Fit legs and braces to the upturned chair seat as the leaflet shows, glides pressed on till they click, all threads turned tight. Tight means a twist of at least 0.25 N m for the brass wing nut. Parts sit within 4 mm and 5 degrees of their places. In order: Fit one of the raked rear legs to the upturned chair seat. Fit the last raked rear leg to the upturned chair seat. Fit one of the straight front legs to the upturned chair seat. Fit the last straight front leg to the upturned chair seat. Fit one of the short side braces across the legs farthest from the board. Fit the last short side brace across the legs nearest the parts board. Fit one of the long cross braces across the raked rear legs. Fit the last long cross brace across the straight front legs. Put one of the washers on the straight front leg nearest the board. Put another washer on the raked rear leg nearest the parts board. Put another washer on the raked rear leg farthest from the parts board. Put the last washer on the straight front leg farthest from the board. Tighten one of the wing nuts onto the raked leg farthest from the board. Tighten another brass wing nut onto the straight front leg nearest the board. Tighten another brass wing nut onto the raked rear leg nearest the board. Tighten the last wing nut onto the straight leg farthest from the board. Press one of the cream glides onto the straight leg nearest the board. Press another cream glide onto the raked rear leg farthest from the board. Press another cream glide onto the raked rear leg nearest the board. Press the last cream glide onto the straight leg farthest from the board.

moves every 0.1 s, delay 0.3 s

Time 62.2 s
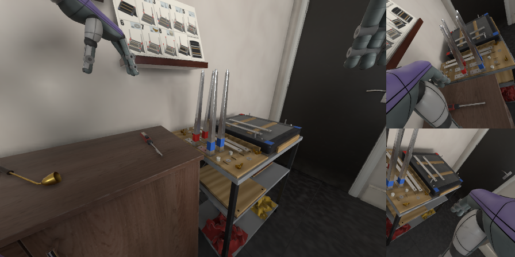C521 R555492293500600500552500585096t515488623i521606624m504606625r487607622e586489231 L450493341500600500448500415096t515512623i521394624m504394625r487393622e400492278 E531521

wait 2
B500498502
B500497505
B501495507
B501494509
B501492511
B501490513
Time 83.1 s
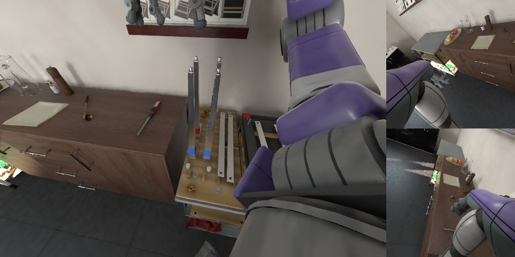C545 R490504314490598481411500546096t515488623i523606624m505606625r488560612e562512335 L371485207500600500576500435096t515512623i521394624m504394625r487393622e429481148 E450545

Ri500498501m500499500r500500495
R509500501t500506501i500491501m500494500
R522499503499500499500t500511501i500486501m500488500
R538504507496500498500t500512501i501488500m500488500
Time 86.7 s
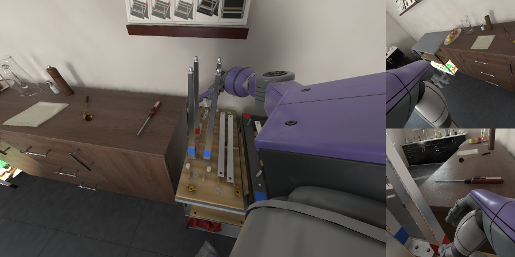C545 R507602373487574434402500519042t515518624i523575625m506575625r490541566e559546336 L371485207500600500576500435096t515512623i521394624m504394625r487393622e429481148 E450545

R496504485
R496504486500500500500
R498503488
R498502490
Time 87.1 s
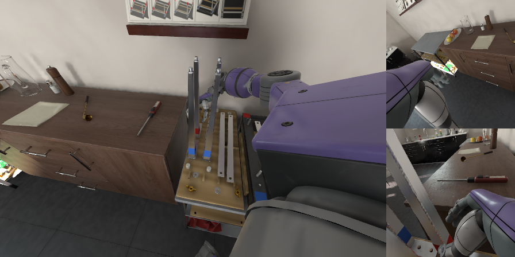C545 R506603369488575435402501518042t515518624i523575625m506575625r490541566e562545336 L371485207500600500576500435096t515512623i521394624m504394625r487393622e429481148 E450545

R499502493
R499501496
hold
hold
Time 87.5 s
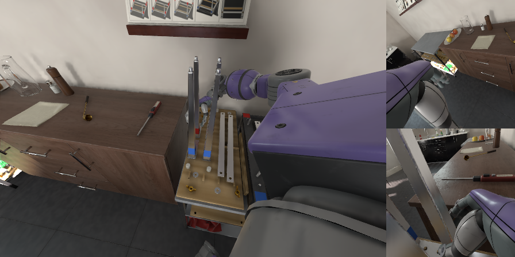C545 R505604364488575434402500518042t515518624i523575625m506575625r490541566e566544334 L371485207500600500576500435096t515512623i521394624m504394625r487393622e429481148 E450545

hold
Rt500505500i500496500m500495500
hold
Rt500505500i500496500m500495500
Rt500504500i500496500m500495500
Rt500504500i500496500m500495500
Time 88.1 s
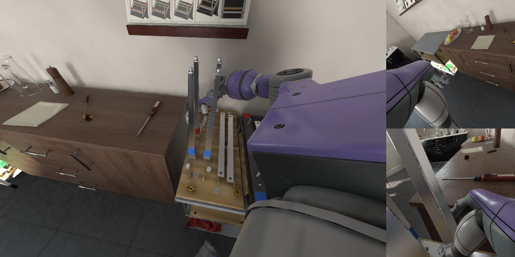C545 R505604364488575434402500518040t515519624i523574625m506574625r490541566e567544334 L371485207500600500576500435096t515512623i521394624m504394625r487393622e429481148 E450545

Rt500504500i500496500m500495500
Rt500499500i500496500m500495500
Rt500499500i500496500m500499500
Ri500496500
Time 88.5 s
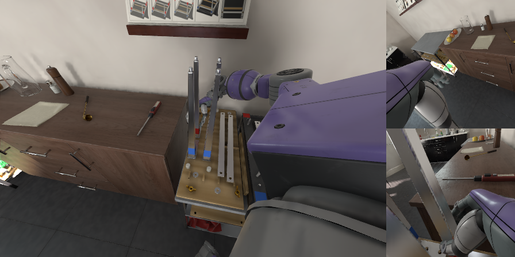C545 R505605364488575434402500518028t515525625i523568625m506567625r490541566e567544334 L371485207500600500576500435096t515512623i521394624m504394625r487393622e429481148 E450545

Ri500495500
Rt501509498i500498499m500495498
Rt502521494i499493497m500490496r500500497
Rt503532489i498487495m499485494
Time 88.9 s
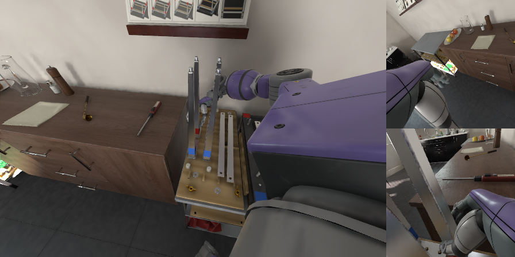C545 R505604364488575434402500518026t515524625i523564626m506565626r490541566e567544334 L371485207500600500576500435096t515512623i521394624m504394625r487393622e429481148 E450545

Rt503532488i498485495m499484493r500500497
Rr500500497
Ri498485495
Rr500500497
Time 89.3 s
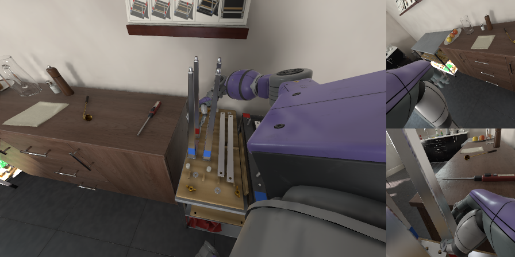C545 R505605364488575434402500518021t515527624i524563625m506564625r490541563e567544334 L371485207500600500576500435096t515512623i521394624m504394625r487393622e429481148 E450545

Rr500501497
hold
Rr500501497
Re501504499
Re501508499
Rr500501499e502510497
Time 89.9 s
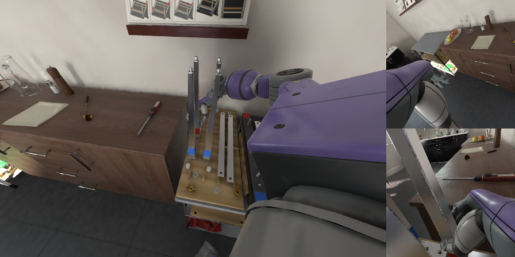C545 R505605364488575434402500518021t515527624i524563625m506564625r490542558e567544334 L371485207500600500576500435096t515512623i521394624m504394625r487393622e429481148 E450545

Re502511496
Re502511496
Re501512496
Re500512496
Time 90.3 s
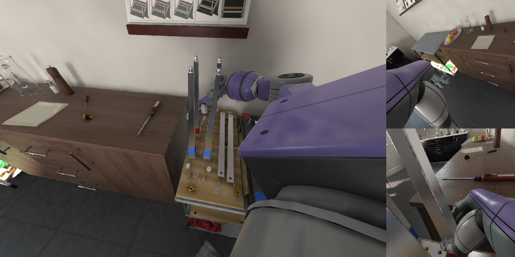C545 R505604364488575434402500518021t515527624i524563625m506564625r490543556e568546333 L371484207500600500576500435096t515512623i521394624m504394625r487393622e429481148 E450545

Re500512496
Re499514496
Re498515495
Re497516495
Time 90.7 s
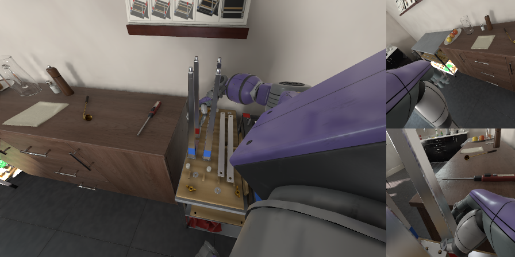C545 R505604364488575434402500518021t515527624i524563625m506564625r490543556e568551331 L371485207500600500576500435096t515512623i521394624m504394625r487393622e429481148 E450545

Re496517495
Re495518495
Re493518494
hold
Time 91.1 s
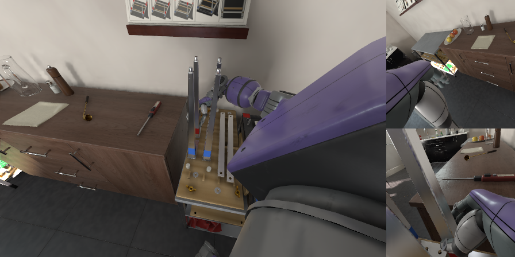C545 R505604364488575434402500518021t515527624i524563625m506564625r490543556e568557329 L371485207500600500576500435096t515512623i521394624m504394625r487393622e429481148 E450545

hold
R500500500
hold
hold
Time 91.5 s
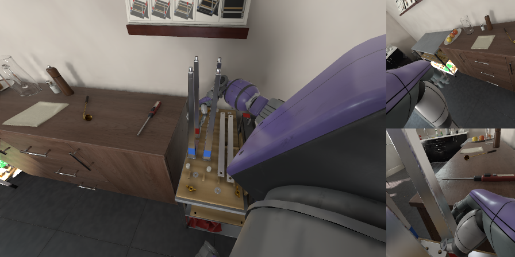C545 R505604364488575434402500519021t515527624i524563625m506564625r490543556e566564327 L371485207500600500576500435096t515512623i521394624m504394625r487393622e429481148 E450545

R500494500
R500486500
R501477503500501500500
R503471506500503500500
R508467511500507500500
R515465515500512500500
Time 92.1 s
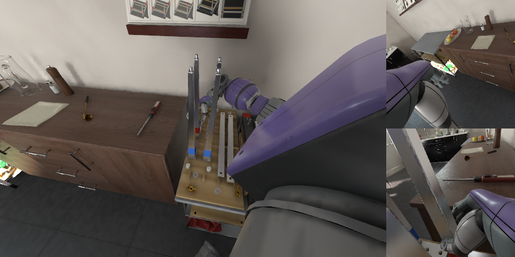C545 R505602363488574434402500518021t515527624i524563625m506564625r490543556e566563327 L371485207500600500576500435096t515512623i521394624m504394625r487393622e429481148 E450545

R522467515500516500500e528481492
R526470512500518500500t505531488i497484494
R526475508500517500500
R525480504500516501500
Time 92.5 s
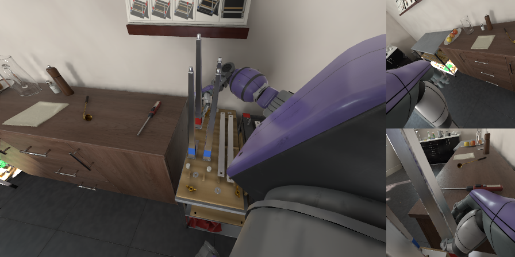C545 R508590368482575436404501528021t514527624i524563625m506564625r490543556e571556328 L371485207500600500576500435096t515512623i521394624m504394625r487393622e429481148 E450545

R530483502500518501500
R538483500500521500500
R547483497500524500500
R553485494500526500500
